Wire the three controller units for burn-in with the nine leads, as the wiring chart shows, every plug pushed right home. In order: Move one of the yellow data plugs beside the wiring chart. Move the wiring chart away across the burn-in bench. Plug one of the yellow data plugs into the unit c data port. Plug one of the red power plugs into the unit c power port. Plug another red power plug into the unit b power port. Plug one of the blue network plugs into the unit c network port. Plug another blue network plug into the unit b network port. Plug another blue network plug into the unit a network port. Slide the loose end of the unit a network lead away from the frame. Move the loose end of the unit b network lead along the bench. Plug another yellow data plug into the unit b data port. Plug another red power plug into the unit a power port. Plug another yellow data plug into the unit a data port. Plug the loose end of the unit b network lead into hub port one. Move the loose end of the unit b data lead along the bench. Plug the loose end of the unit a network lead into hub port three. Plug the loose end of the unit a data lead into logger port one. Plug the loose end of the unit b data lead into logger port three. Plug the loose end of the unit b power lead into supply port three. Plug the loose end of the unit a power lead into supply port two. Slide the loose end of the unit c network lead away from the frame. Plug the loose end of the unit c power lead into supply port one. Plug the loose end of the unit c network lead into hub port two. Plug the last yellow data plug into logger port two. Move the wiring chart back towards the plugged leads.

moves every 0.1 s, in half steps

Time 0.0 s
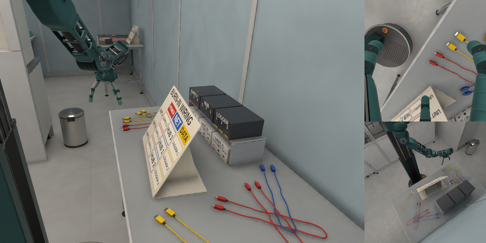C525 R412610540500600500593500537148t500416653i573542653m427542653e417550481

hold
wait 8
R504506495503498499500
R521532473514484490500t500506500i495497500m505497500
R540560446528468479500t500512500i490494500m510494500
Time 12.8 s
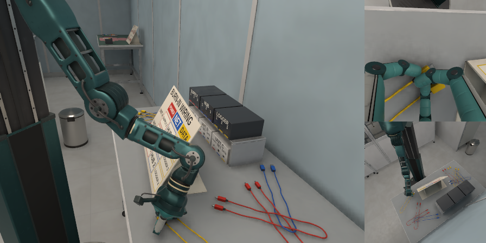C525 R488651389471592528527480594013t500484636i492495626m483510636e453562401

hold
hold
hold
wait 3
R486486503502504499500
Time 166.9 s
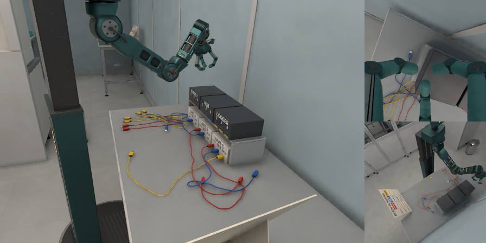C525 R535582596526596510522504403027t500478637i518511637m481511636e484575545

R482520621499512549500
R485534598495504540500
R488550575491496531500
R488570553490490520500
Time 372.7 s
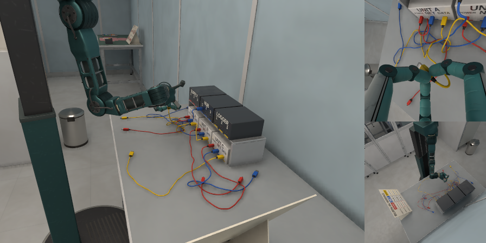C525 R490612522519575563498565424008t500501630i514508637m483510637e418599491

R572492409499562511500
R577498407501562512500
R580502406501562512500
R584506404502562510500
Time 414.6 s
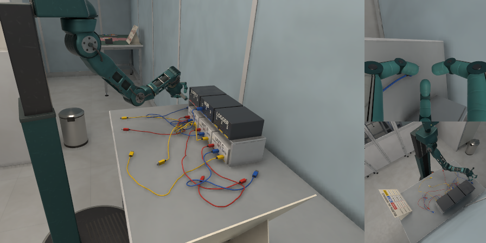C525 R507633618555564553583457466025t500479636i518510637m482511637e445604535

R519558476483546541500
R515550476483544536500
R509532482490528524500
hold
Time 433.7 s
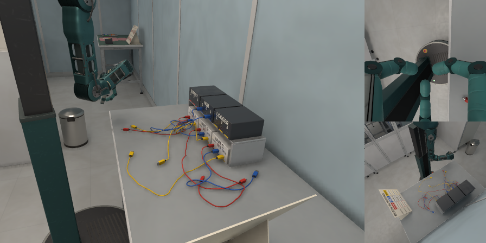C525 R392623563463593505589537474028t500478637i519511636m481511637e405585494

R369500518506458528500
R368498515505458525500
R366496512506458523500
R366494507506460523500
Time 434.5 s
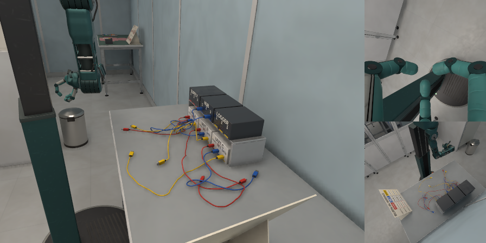C525 R343622564443580484578559520028t500478637i519511636m481511637e403583512

hold
R504500502501500503500
hold
B499500500
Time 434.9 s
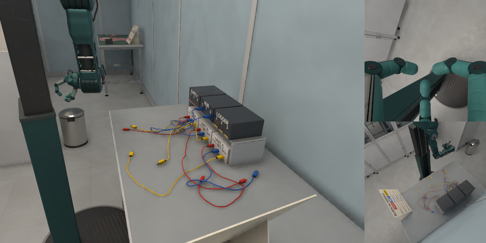C525 R343622564442580484577560520028t500478637i519511636m481511637e403583512

B491500500
B476500500
B460500500
B449500500
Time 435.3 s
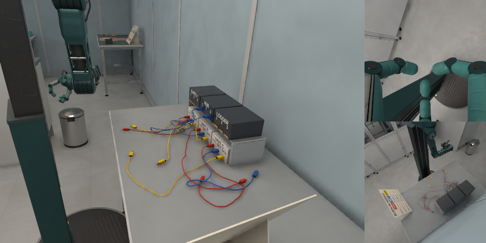C525 R334622559441579484577561520028t500478637i519511636m481511637e395583508

B445500500
B448500500
B458500500
B473500500
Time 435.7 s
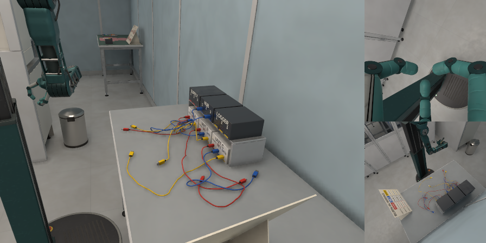C525 R315622548442580485577560521028t500478637i519511636m481511637e377583497

B489500499
B499500492
B502500481
B501500467
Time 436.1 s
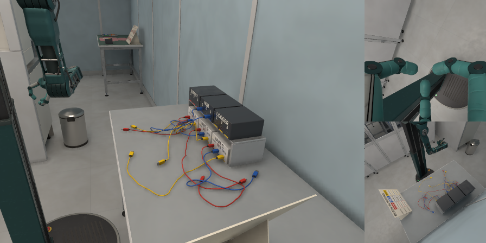C525 R319622550441580487578561518028t500478637i519511636m481511637e376583495

B500500456
R499498497 B500500445
B500500436
B500500429
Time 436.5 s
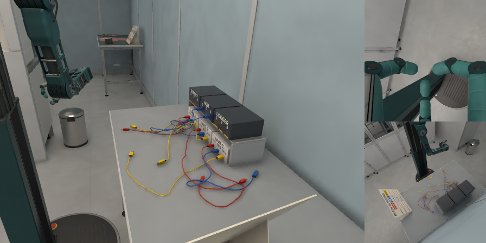C525 R332622555440580497580560505028t500478637i519511636m481511637e380583493

B500500424
B500500420
B500500419
B500500419
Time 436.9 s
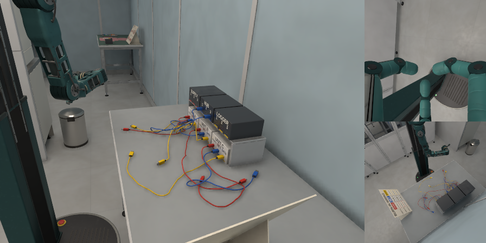C525 R353622559440580510578561486028t500478637i519511636m481511637e385583488

R500500500 B500500422
B500500427
B500500434
B500500442
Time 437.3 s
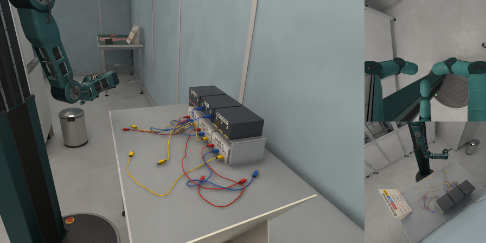C525 R373622559444580522574561471028t500478637i519511636m481511637e389583482

R498500500 B500500451
B500500463
B500500475
R498500500 B500500488
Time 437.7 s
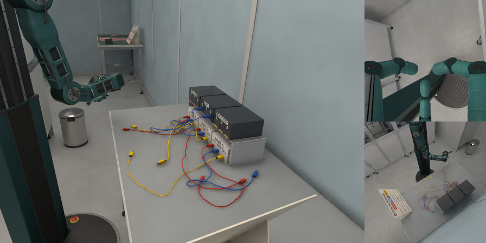C525 R381622557446580528571561463028t500478637i519511636m481511637e390583479

B505500494
B516500492
B530499485
B543499478
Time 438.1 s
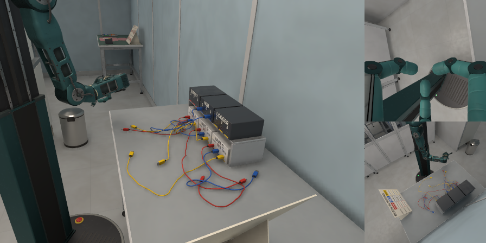C525 R391622555448580530570560461028t500478637i519511636m481511637e396583477

B554499473
B560498470
B563498467
B561498468
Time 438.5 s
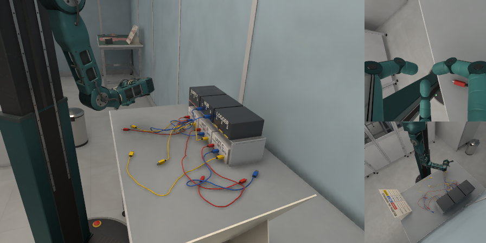C525 R425622546450580534566561455028t500478637i519511636m481511637e420583468

B556498472
B547499476
B535499483
B521500489
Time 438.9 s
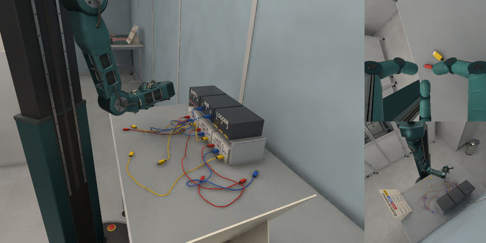C525 R448622538452579538562561451028t500478637i519511636m481511637e440583460

hold
hold
hold
hold
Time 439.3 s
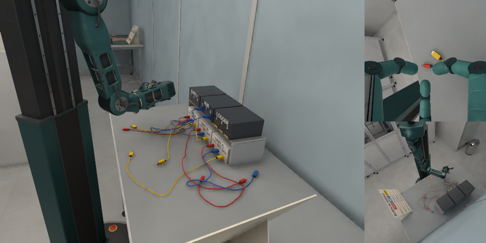C525 R447622538453580537563560451028t500478637i519511636m481511637e442583459

hold
hold
hold
hold
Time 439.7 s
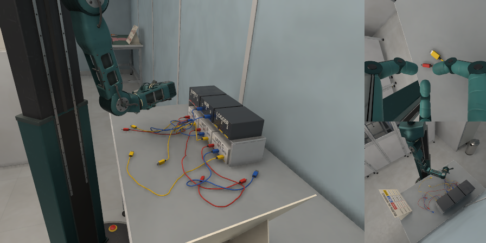C525 R448622537452580538562561451028t500478637i519511636m481511637e442583459

hold
hold
R495530513500486500500
R490564525498476501500
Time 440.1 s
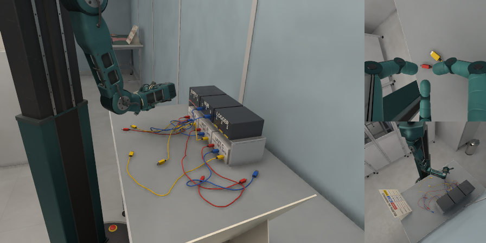C525 R447626539450580535565560455028t500478637i519511636m481511637e443582460

R488592517498490501500
R491602495500512500500
R494572487
R497526490501506497500
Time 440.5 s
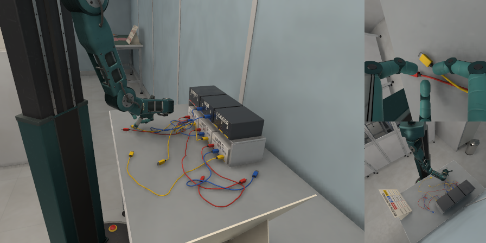C525 R445642539451579536564561453028t500478637i519511636m481511637e445581464

R501500497
hold
hold
hold
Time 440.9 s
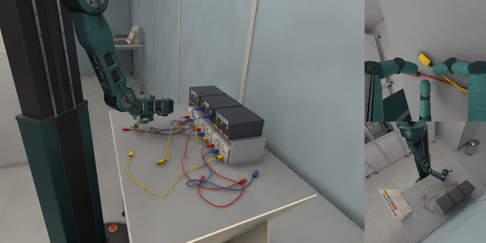C525 R445642539452580536564560452028t500478637i519511636m481511637e445581464

R498500501
R498498501
hold
hold
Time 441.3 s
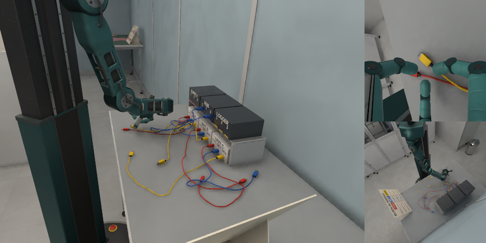C525 R445642539452580536564560452028t500478637i519511636m481511637e445581464

R501500502
hold
R494504505500502500500
R480512514
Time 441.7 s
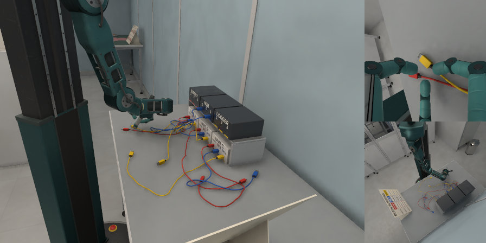C525 R444642540452580536564560452028t500478637i519511636m481511637e445581464

R473518518
R477520518
R485522514500502500500
R492520506
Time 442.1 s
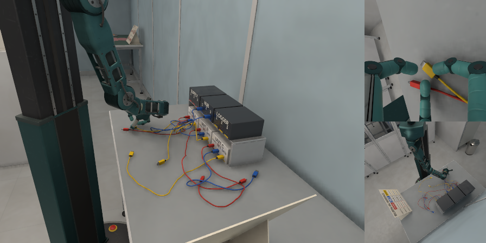C525 R440647544452580536563560451028t500478637i519511636m481511637e445581466

R496518502
R500516500
R500512500
hold
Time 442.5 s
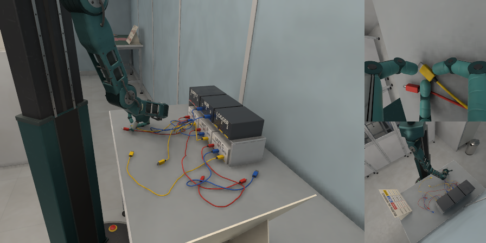C525 R440649544452580536563560451028t500478637i519511636m481511636e446580468

hold
hold
Rt500503500i498499500m502499500
Rt500505500i496498500m504498500
Rt500505500
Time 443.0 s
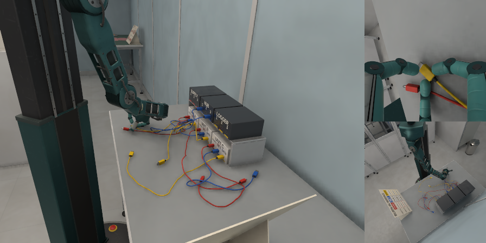C525 R440650544452580536563560451023t500481637i517510637m482510636e446580468

Rt500504500i496497500m504498500
Rt500504500i496497500m504497500
Rt500504500i496497500m505497500
Rt500504500i500500499m501500500
